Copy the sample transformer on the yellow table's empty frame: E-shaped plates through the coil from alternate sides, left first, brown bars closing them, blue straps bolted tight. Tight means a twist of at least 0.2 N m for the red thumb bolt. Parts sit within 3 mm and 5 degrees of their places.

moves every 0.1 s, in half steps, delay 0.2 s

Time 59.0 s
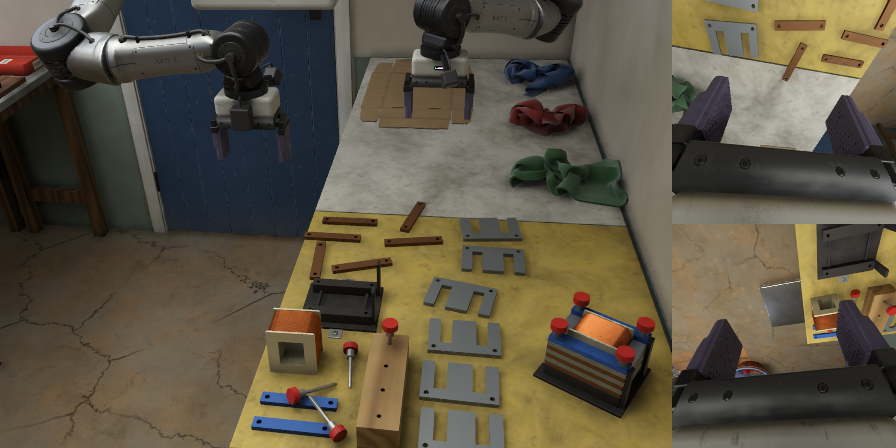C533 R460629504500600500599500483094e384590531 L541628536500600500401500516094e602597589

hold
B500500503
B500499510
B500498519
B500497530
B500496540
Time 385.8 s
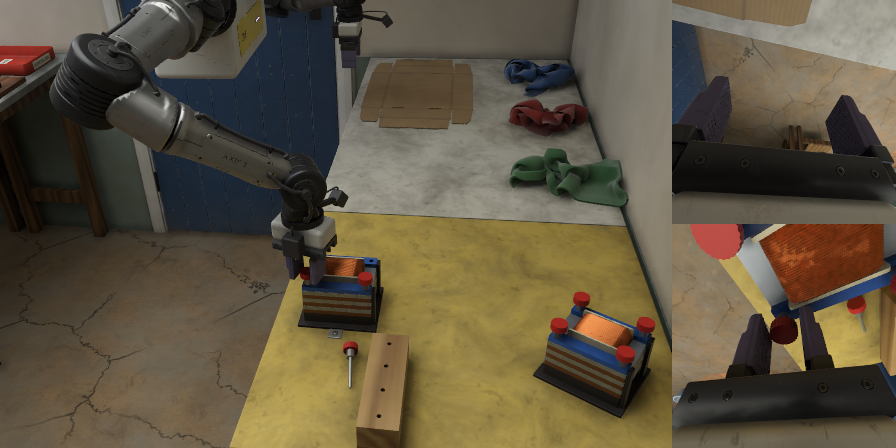C533 R480676481500600500597500477030e415581469 L504658703500600500487500401094e450628762

R500500500500384500500
R500500500500384500500
R500498500500384500500
R500500500500384500500
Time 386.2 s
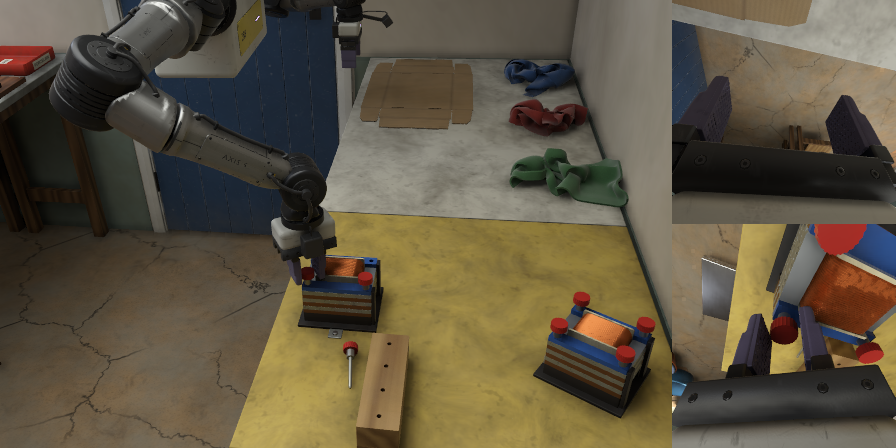C533 R480676481500600500583500557030e415582469 L504658703500600500487500401094e449628761

R500500500500384500500
R500500500500384500500
R500500500500386500500
R500500500500384500500
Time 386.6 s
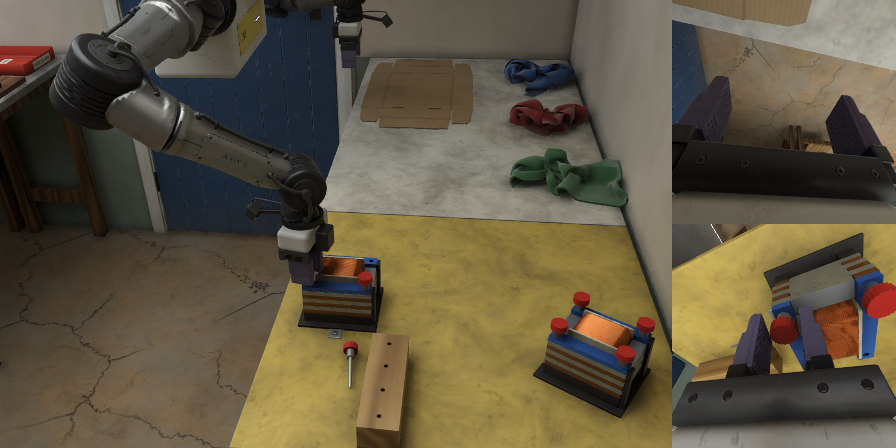C533 R480675481500600500514500599030e415581469 L504658703500600500487500401094e449628761

R500500500500384500500
R500500500500384500500
R500500500500384500500
R500500500500384500500e497504499
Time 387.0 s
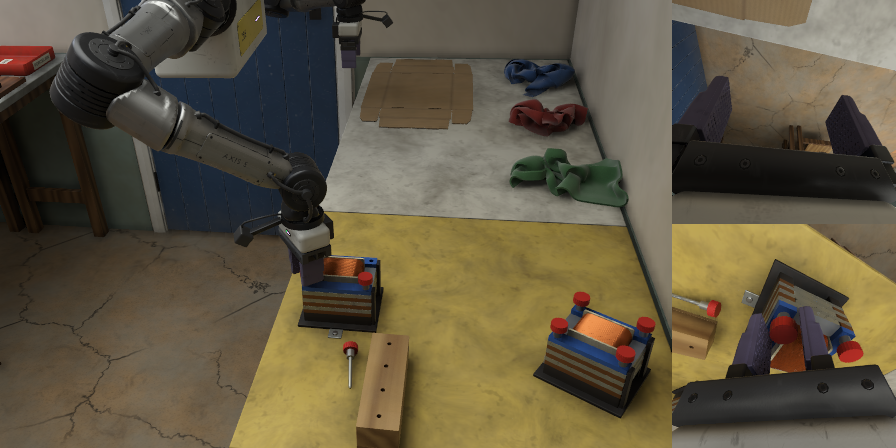C533 R480675481500600500437500577030e416581469 L504658703500600500487500401094e449628761

R500500500500384500500
R500500500499384498500
R500500500500384500500
R500500500500384500500
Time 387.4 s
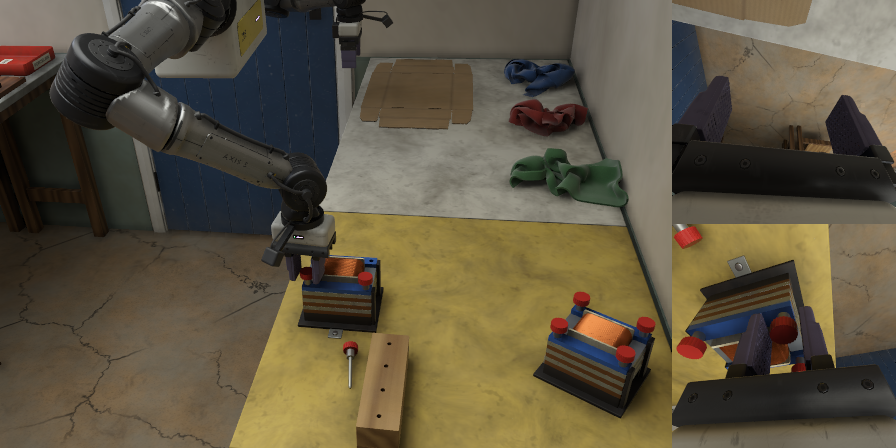C533 R480675481500600500400500505030e415581469 L504658703500600500487500401094e449628762

R500500500500384500500
R500500500500384500500
R500500500500384500500
R500500500500384500500
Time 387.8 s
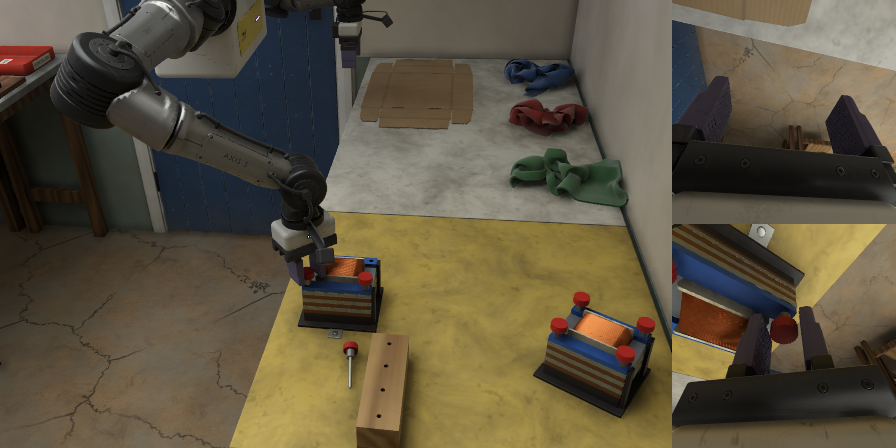C533 R480675481500600500428500430030e416581469 L504658703500600500487500401094e449628762

R500500500500392500500
R500500500500430500500
hold
hold
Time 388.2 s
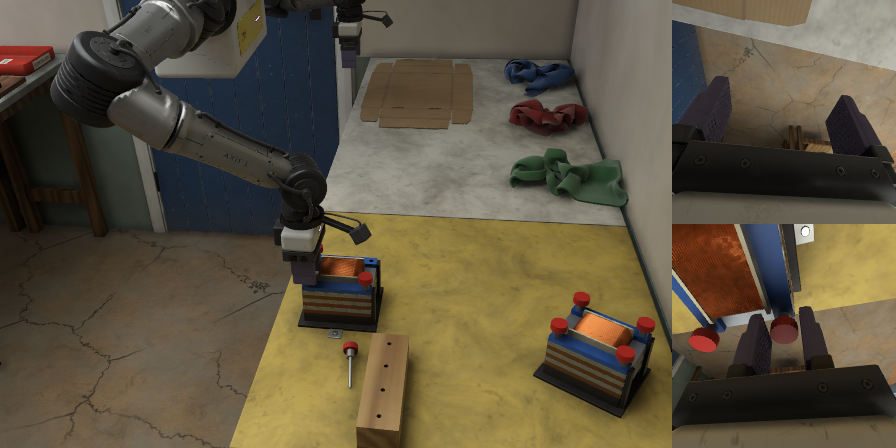C533 R480675481500600500498500400030e416580469 L504658703500600500487500401094e449628762

R500500500500500500470
hold
hold
hold
hold
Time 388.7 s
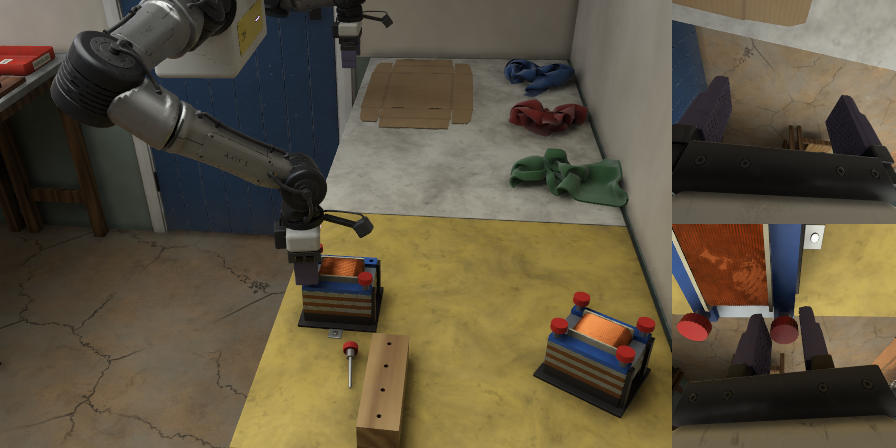C533 R480675481500600500503500400025e416580469 L504658703500600500487500401094e449628762

hold
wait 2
R500500500500546500500e496506500
R500500500500592500500
R500500500500612500500
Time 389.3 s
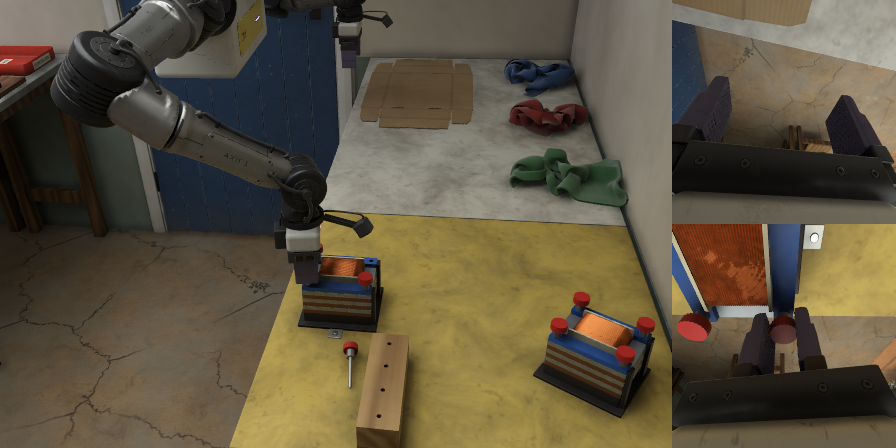C533 R480675481500600500501500400023e416581469 L504658703500600500487500401094e450628762

R500500500500614500500
R500500500500614500500
R500500500500616500500
R500500500500616500500
